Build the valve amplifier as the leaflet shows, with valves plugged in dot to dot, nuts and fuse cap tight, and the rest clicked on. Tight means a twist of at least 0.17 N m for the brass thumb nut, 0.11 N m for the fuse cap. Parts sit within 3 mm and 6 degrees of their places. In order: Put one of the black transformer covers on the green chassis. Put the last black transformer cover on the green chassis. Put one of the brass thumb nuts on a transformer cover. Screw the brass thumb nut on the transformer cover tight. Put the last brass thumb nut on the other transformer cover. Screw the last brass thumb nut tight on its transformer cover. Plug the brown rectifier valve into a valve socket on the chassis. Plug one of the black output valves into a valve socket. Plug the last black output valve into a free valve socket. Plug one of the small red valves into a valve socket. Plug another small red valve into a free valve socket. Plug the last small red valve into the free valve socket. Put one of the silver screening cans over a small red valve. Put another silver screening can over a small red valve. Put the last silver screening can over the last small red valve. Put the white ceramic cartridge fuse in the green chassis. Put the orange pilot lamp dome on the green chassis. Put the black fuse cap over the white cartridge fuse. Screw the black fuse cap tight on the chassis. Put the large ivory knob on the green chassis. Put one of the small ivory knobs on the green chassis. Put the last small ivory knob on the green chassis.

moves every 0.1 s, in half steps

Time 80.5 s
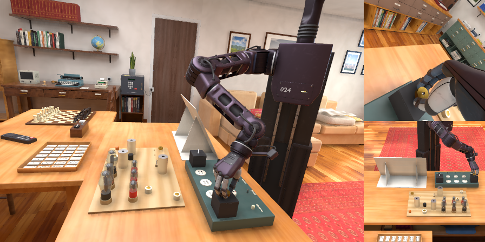C517 R542590370500600500417500444016t513524604i520551605m506553605r491535547l482535543e523508423

R505500506500538500500t499500500i500500499m500501500r500499500
R505500506500514500500t499497500i500502500m500502500r500499500
R504500504t499495500i500503500m500504500e497496503
Rt499494500i499506499m500504499r500500502l500499502e496496504
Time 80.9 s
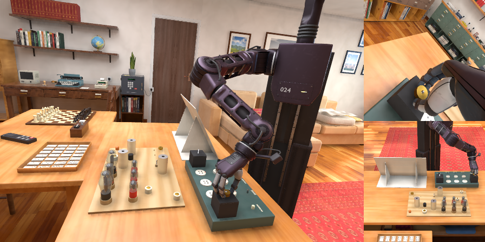C517 R542590371500600501409500459023t513521604i521556606m505557606r491535547l482535543e526508420

Rt500497500i499505499r500499505l500499504
Ri499504499
Ri500501500
Rr500500502l501499503
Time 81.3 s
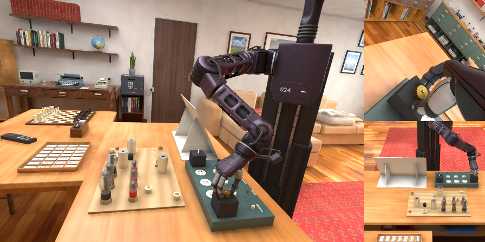C517 R542590371500600501409500459030t512518604i520561605m505560605r492534552l482534547e526508419

R503500500499474501500
R504500502499436501500r500500502e468478536
R504502502500408500500i500499500r500500502l500500501e452484562
R506502503501400499500l500500501e445504585
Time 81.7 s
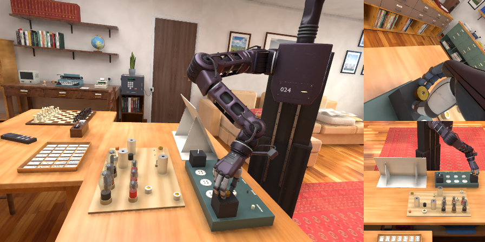C517 R542590371499600500423500436030t512518604i520560605m505560605r492534554l482533549e521505424

R503502503499398499500e448508590
R503500503499398499500e461496572
R504500502497398500500
R506500500499398499500e493446501
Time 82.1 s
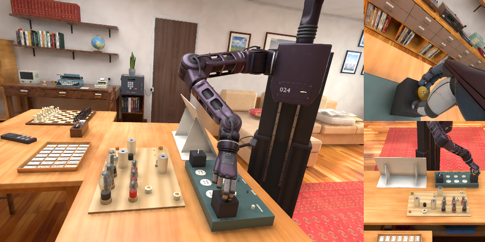C517 R542590371500600500492500400029t512518604i520560605m505560605r492534555l482533550e514505437

R504500502499416499500
R503498500500440500500
R504500502500456500500
R504500502500462500500
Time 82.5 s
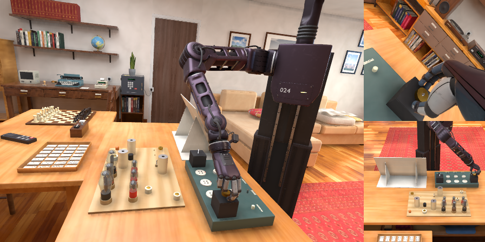C517 R542590370500600500538500407029t512518604i520560605m505560605r492534555l482533550e516496432

R504500502499462499500e515484472
R504500502500448500500e512498478
R504502504501426501500
R504504504503408503500
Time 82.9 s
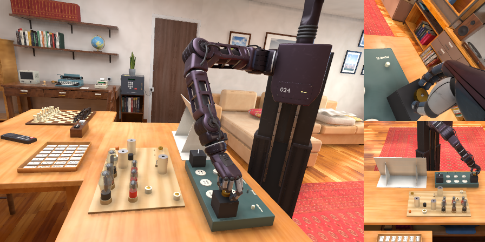C517 R542590370500600499569499428029t513518604i520560605m505560605r492534555l482533550e519494427

R506500503500402500500
R506500503500398500500t500504500i500496500m500496500
R504500504500400500500e519598491
R507498504503422500500i500496500m500496500
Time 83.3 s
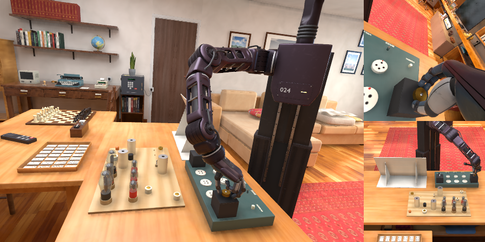C517 R543590370501600498599499490028t513517605i520557605m505557605r492534555l482533550e524502420

R498502510504462502500t500501500i500496500m500496500
Rt500499500i500496500m500496500
Ri500496500m500496500
R506500503499518501500i500496500m500495500
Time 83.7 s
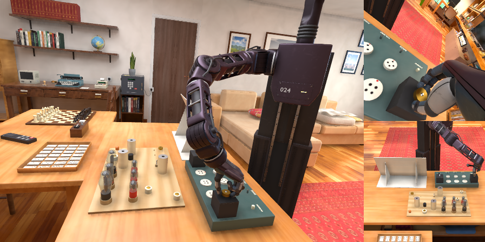C517 R542590371501600500600499507022t513518604i520552605m505553605r492534555l482533550e525507420

R503500503499550501500i500499500m500495500
R503500503499576501500t500502500m499500500
R503500503500588500500t501511498i499496499m499497498r500500499l500500499
R503500503500590500500t501519495i498492497m499492496r500500497l500500498
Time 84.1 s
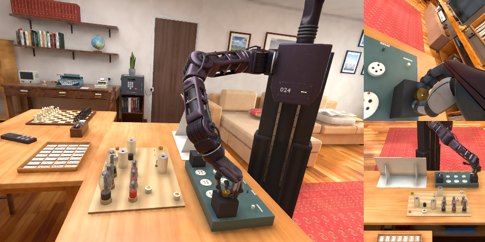C517 R542590371500600500593500464019t513520604i520551605m505552606r492534555l482533550e519503428

R503498500500590500500t502522493i498490496m500489494l501500498
R504498499500582500500t502519494m500488494r500500498l501501498
R504498499499568501500r500500498l501501498
R506498500499556501500r500500498l500500498
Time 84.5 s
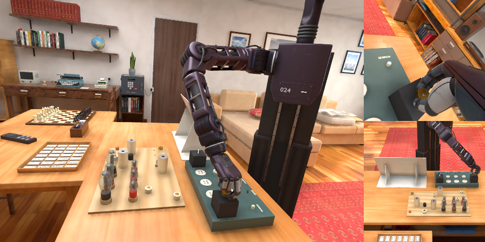C517 R542590371500600500560500420016t513523604i520550605m505552605r492534552l483533547e517496430

R504498499497552500500r500500498l500500498
R503498500500550500500r500500498l500500498e500494500
R503498503500550500500t502516496i499493498m499490496r500500498e491512514
R503500503500552500500t501513496i499494498r500501498l500501498e487520521
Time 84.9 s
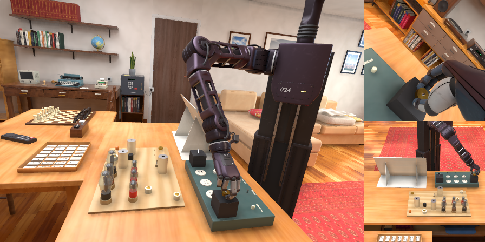C517 R542590370500600500529500404016t513523604i520550605m505552605r492534549l482533545e518493428

R503498503500562500500t501512496m499491496e487532524
R504500502500574500500t501514496i499492497m500489495r500501499e489542521
R503500503500584500500t501512497i499493498m500490496r500501499l500501499
R503500503500588500500t501514496i499493497m500489495
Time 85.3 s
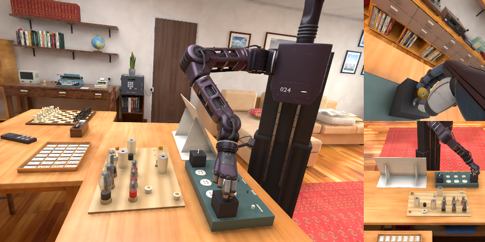C517 R542590370500600500488500401016t513523604i520550605m505553605r492535548l482534543e516500431

R504500504500588500500t501516495i498491497m499488495e518528475
R506500503500588500500t501518494i498490496m499487494r499501499
R506500503500588500500
R506500503501590501500t501516495e531524463
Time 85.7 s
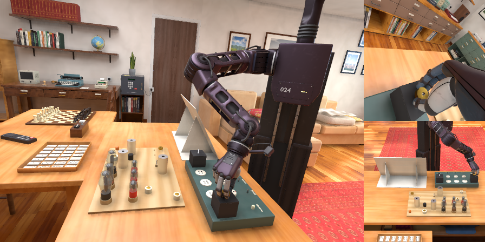C517 R542590370500600500428500431016t513524604i521550605m505553606r491536547l482535542e521506425

R505500506501570501500t500508498i499495499m500494498e528510465
R507500504499540501500t500499500i500501500m500501500r501500500e518492475
R505500506499518501500t500497500i500502500m500502500
Rt500495500i500503500m500503500
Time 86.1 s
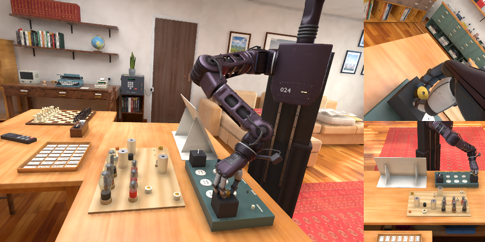C517 R542590371500600500409500459020t514522604i521553606m505556606r492536547l482535542e526507419

Rt499495500i499506499m500505499r500499501l500499502
Rt499498500i499506499m500505498r500498505
Ri498505499m500503499r499499504l500498505
Ri499502500m499500500l500500503
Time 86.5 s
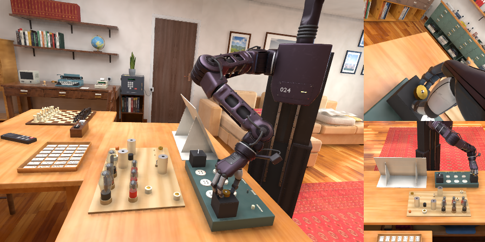C517 R542590371499600500409500460029t513519604i520560605m505561605r492534550l482534545e526507419

Rt500500501i500500501m500499501r500500502l500500502
R506500500500476500500i500499501l501500501
R506500500500438500500r500500502l500500501
R504500502500410500500l500500501e449492568
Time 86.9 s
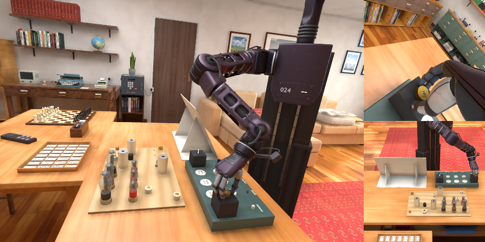C517 R542590370499600500417500444029t513519605i520560606m505560606r492534553l482534548e524505421

R503502503499400499500r500500502l500500501e442510590
R501502504499398499500l500500501
R503500503500398500500
R504500502500400500500r500500501l501500501e481458526
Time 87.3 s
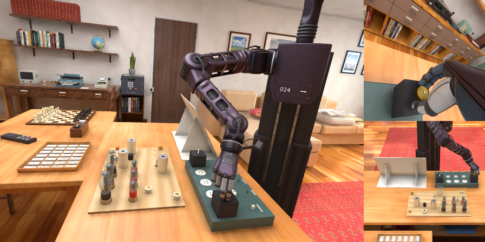C517 R542590371500600500473500404029t513519605i520560606m505560606r492534554l481534549e516505434

R506500500499398499500r500499501l501499501
R504500502499412499500
R503498503499434499500
R503500503500448500500
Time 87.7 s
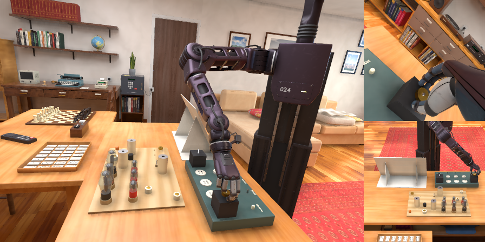C517 R542590371500600499532499405029t513519605i520560606m505560606r492534555l482533550e515497433

R503500500500454500500
R506500500500448500500e513494474
R504500502500430500500
R504502504501412501500
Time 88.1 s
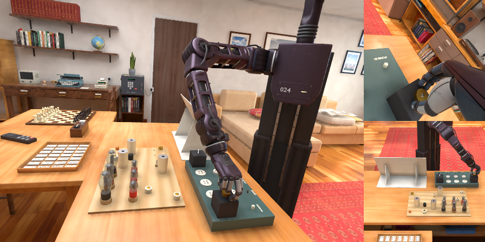C517 R542590370500600499560499420029t513518605i520560606m505560606r492534555l482533550e519494427

R504500502500402500500
R506500503501400501500t500507500i500494500m500494500
R505500506501400501500e513602496
R505500506503412500500t500502500i500494500m500494500
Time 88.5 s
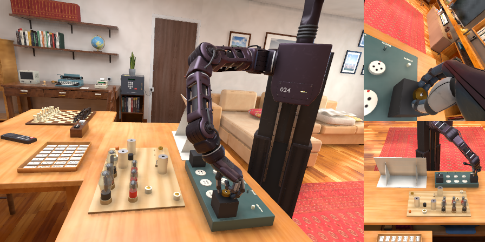C517 R543590370501600499599499483027t514516606i520556606m505555606r492533555l482533550e523500421

R495502510503446503500i500494500m500494500
Rt499503499i500494500m500494500
Rt500509498i500497499m500497498
R506500503500510500500t501519495i499495497m499495496r500500498l500500499
